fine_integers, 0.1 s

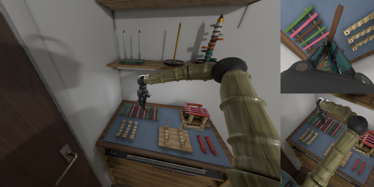R 813 -103 182, 1 0 -100, -36 93 -1, 13. Base. Camera 140 -10 695, 86 -9 -51, -11 -99 0
81266,-10331,18153,-5786,30748,-109,1332,0,0,0

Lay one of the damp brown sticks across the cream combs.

77523,-14489,19022,-8333,30240,-46,1172,-5,0,-5
